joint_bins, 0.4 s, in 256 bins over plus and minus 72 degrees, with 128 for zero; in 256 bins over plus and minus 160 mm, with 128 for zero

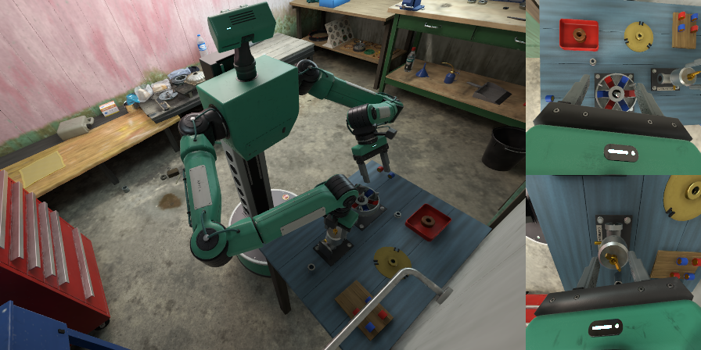R joints 77 27 -81 103 -101 95 -25, 547 -62 123, 0 0 -100, 98 17 0, 50. L joints 53 42 -49 133 -132 102 58, 521 168 204, 53 -10 -85, -18 -98 0, 80. Torso joints 627. Base. Camera 812 -440 885, -60 34 -72, 60 79 -14

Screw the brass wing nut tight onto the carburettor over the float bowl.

132 129 130 130 130 131 129 117 128 128 128 128 128 128 128 186 128 128 128 128
